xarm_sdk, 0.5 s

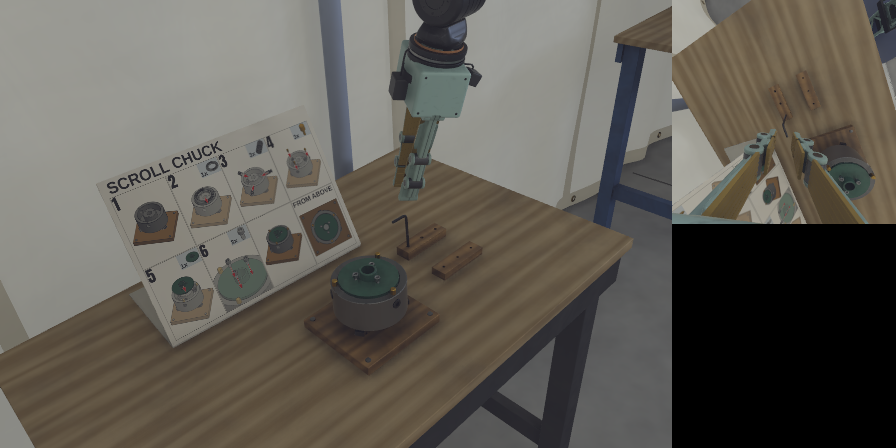R 225 -666 1037, 8 -20 -98, 53 84 -13, 30. Camera 922 -4 1597, -52 -65 -56, -75 66 -8
arm.set_servo_cartesian([225.2, -665.6, 1036.6, -172.6, 10.0, 148.8])
arm.set_gripper_position(145)

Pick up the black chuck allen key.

arm.set_servo_cartesian([232.0, -678.6, 1019.4, -177.4, 2.4, 167.4])
